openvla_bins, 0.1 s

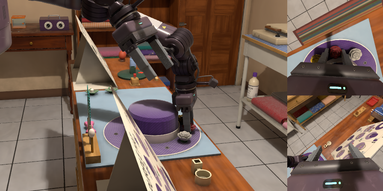R 36 -62 813, 56 83 2, -43 31 -85, 89. L 149 99 1173, 11 94 32, -29 34 -89, 41. Base. Camera 546, 2 -93 -36

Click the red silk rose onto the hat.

128 128 128 128 128 128 207 128 128 128 128 128 128 72 128 128 128
